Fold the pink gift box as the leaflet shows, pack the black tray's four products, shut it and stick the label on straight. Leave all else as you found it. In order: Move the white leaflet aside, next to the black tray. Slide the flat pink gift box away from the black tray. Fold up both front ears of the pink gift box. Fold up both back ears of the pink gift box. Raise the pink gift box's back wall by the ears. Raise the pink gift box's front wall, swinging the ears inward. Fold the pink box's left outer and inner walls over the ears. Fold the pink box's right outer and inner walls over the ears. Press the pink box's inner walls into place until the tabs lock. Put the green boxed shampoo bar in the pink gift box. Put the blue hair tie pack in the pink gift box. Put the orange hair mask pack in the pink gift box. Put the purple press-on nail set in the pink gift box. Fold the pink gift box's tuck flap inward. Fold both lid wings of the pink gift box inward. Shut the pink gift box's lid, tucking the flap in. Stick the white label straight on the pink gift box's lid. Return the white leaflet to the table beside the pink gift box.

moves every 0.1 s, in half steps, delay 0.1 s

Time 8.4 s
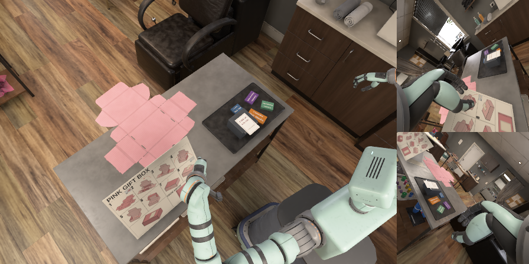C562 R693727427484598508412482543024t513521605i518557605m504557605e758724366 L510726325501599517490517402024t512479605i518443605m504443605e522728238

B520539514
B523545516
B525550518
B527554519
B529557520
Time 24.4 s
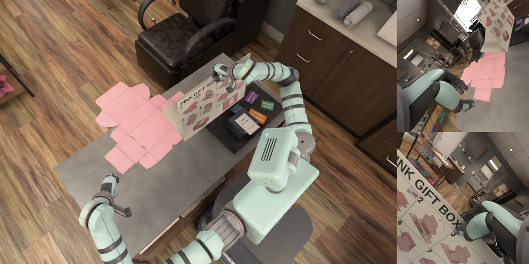C562 R529714426487598516433479571000t512532603i517542604m502541604e608715429 L435727310498598517512517402024t512479605i518443605m504443605e469728229

R537498556m502490494
R535498556502500500500
R535494556
R537496556
R535498554502498498500e518524502
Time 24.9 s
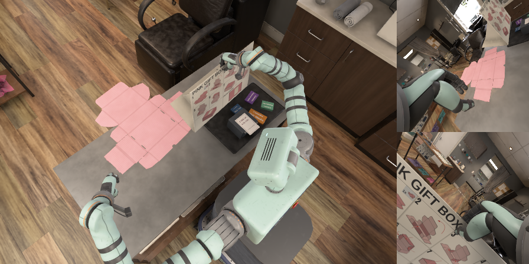C562 R538715442487598516432479570000t511532603i517541604m502542604e617723431 L435727311498598517512517402024t512479605i518443605m504443605e469728229

R535498554e514524501
R535498556e512522501
R535498556
R535496556500498500500
R535496554
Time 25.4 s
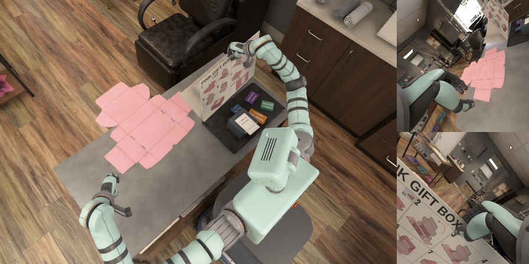C562 R547715458487598516431480569000t511532603i517541604m502542604e622728431 L435727311498598517512517402024t512479605i518443605m504443605e469728229

R535498554502500500500
R535496554
R535498554502498498500
R535496556
R533496555e490506501
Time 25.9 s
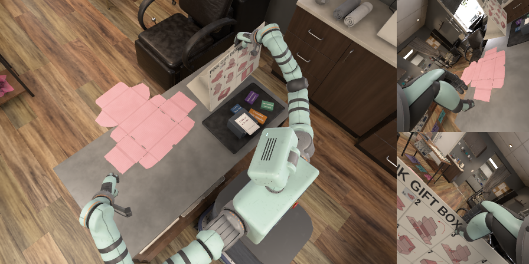C562 R556716474487598516429480568000t511532603i517541604m502542604e625731431 L435727311498598517512517402024t512479605i518443605m504443605e469728229

R531496551
R528496541502500500500
R521496530
R514496517
R507494507
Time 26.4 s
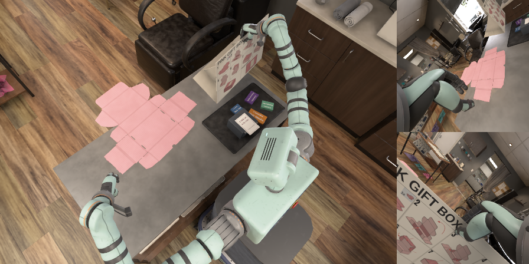C562 R564716487488598516429480567000t511532603i517541604m502542604e623731431 L435727311498598517512517402024t512479605i518443605m504443605e469728229

R504494500
hold
hold
hold
hold
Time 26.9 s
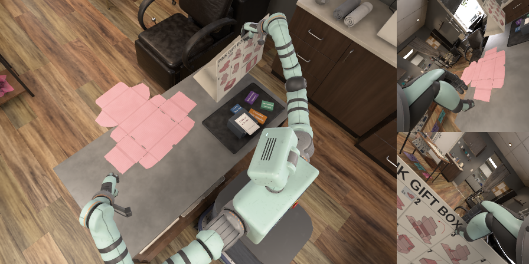C562 R564716489488598517429479567000t511532603i517541604m502542604e623730431 L435727311498598517512517402024t512479605i518443605m504443605e469728229

hold
R502494496
hold
R502496496
R502496496t505531483i499481489m502488493
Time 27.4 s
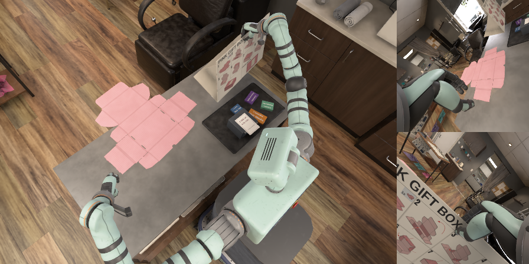C562 R565716488488598517429479568000t511532603i517541604m502542604e623730431 L435727311498598517512517402024t512479605i518443605m504443605e469728229

R502500498
R502522498498502502500
R502548500498506504500m500490494
R504558502498508504500
R504560502496508504500
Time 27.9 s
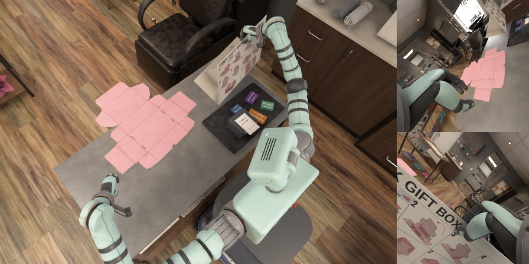C562 R564722489487598516431479569000t511532603i517541604m505542605e626735431 L435727310498598517512517402024t512479605i518443605m504443605e469728229

R504556502496508504500t505532482m499491495
R502552500498506504500e509540495
R502540498498504502500
R502526498
R500516498
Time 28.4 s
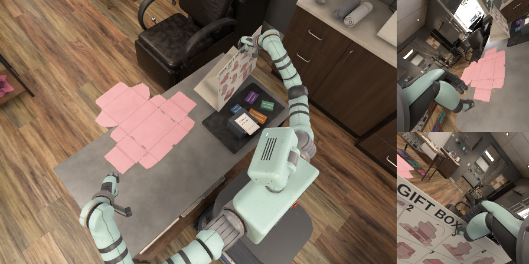C562 R565738490485598514436480574000t510532603i517540604m507543605e631745429 L436726311498598517512517402024t512479605i518443605m504443605e469728229

R500512498
R500510498t509529484m497488493
R502510500t507521490i499486492m496489494
R502510500t503507498i500495498m500496498
Rt502499500i500501500m506499499
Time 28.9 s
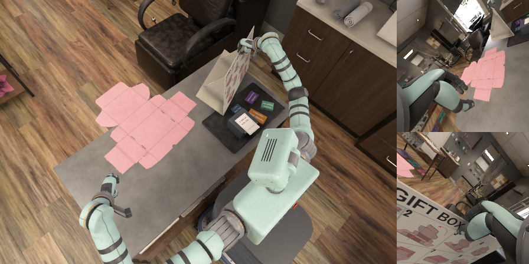C562 R564740489485598514436479574000t506535602i517540604m501546606e631747429 L435727310498598517512518402024t512479605i518443605m504443605e469728229

Rt503498500i500502500m506500499
Rt502497501i500501500m503500500
Rt501497501i500501500m501501500
Rt502495501i500506500m501504500
R498496502t504494501i500508500m499504499
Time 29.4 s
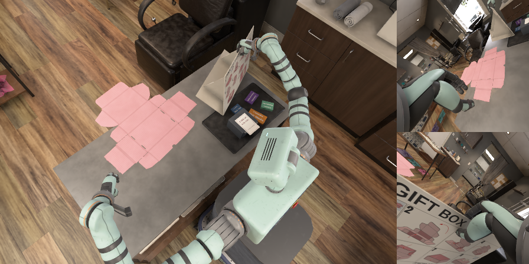C562 R564742490485598514436480574000t508532602i518543604m508547606e631747429 L435727311498598517512517402024t512479605i518443605m504443605e469728229

R491496509t504496501m497502499
R482500518t503496501i500507501m496503499
R473506527502498500500t502497501i500506501m497502500
R466508535t501496501i500506501m498506500
R462512538502498498500i500503500
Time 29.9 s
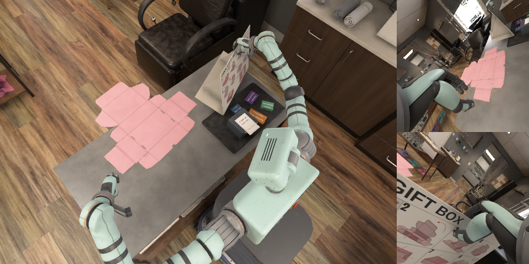C562 R560743494485598514436480574014t512526604i518553605m505553605e626747430 L435727310498598517512517402024t512479605i518443605m504443605e469728229

R462514540t500495500i500505500m498507499
R462516538t500498500i500502500m498503499
R469516533504498500500t500495500i500505500m498505499
R475516528t500497500m500501500
R482512518t500496500i500505500m501502500
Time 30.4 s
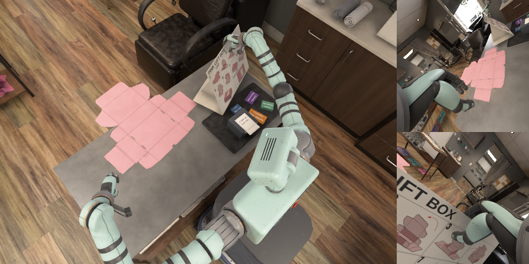C562 R550747505486598514434480572026t512521605i518559605m502561605e611743431 L435727311498598517512517402024t512479605i518443605m504443605e469728229

R489502511502500500500m501500501
R495474510t500492500i500508500m501506500
R497448506t501489500i500510500m500510500
R496436504i500508500m500511500
R496436504m500507500
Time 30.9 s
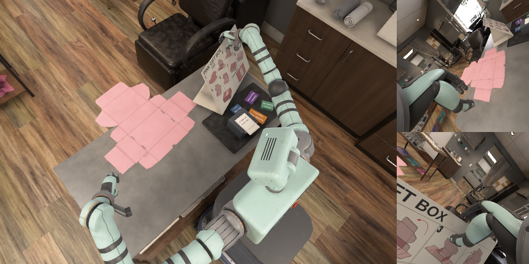C562 R546744509486598515434479572041t512513605i518568605m503567605e604737431 L435727311498598517512517402024t512479605i518443605m504443605e469728229

R498450502t500497500m500502500
R498464500
R502480500
Rm500499500
hold
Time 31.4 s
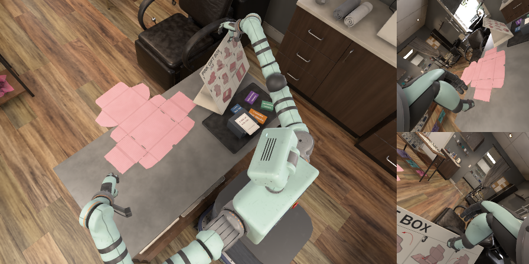C562 R545733510486598515434479572053t513507605i518572605m503573605e599726429 L435727310498598517512517402024t512479605i518443605m504443605e469728229

hold
hold
B500506501
B500516502
B500528503
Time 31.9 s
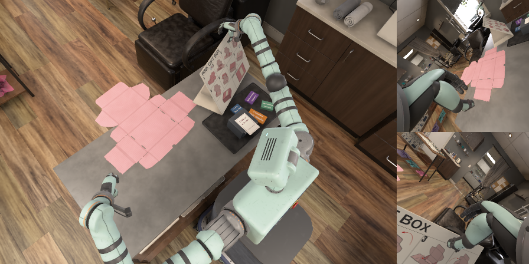C562 R545733510486598515434479572053t513506605i518572605m503572605e598726429 L435726310498599517512517402024t512479605i518443605m504443605e468728228

B501538504
B501547506
B500554507
B500560508
B501564508
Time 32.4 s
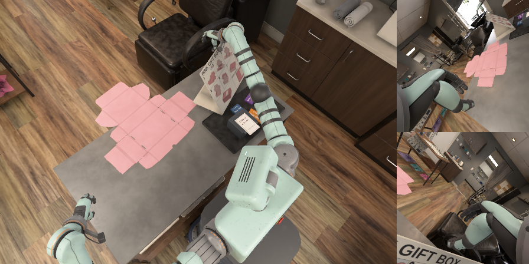C562 R520733491486598515432479570053t513506605i518572605m503572605e579726414 L416727289498598517515517403024t512479605i518443605m504443605e453728211

B501565508
R498498496 B500563508
B500560508
B501556507
B501549506
